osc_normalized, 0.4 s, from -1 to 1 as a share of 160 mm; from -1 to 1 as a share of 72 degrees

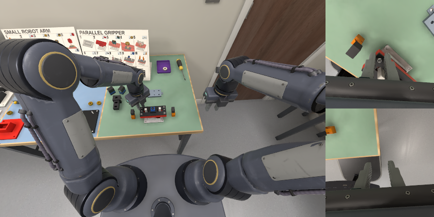R 337 -248 172, 0 0 -100, 0 -100 0, 32. L 430 86 77, 0 0 -100, 62 -79 0, 16. Base. Head -4 58. Camera 41 -6 671, 53 -4 -85, -7 -100 0

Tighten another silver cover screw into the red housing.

[0.000, 0.000, 0.000, 0.000, 0.000, 0.000, 0.42, -0.008, 0.005, 0.002, 0.000, 0.001, 0.266, 0.71, 0.000, 0.000, 0.000, 0.000, 0.000]
